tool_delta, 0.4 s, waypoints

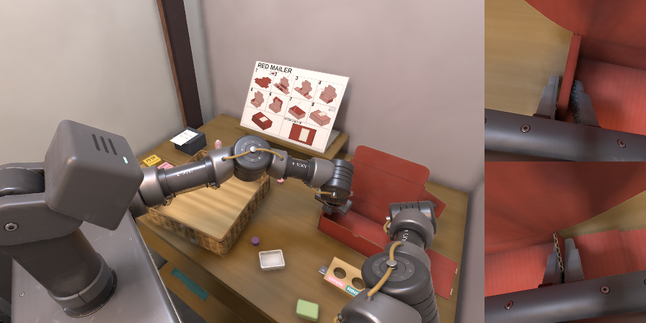R 481 731 511, 34 84 43, 78 0 -62, 2. L 286 723 633, 22 86 46, 76 14 -64, 19. Base. Camera 751, -3 62 78, 100 5 0

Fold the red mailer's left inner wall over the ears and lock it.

R500501502500498500498 L495501517500505502499 B500500500
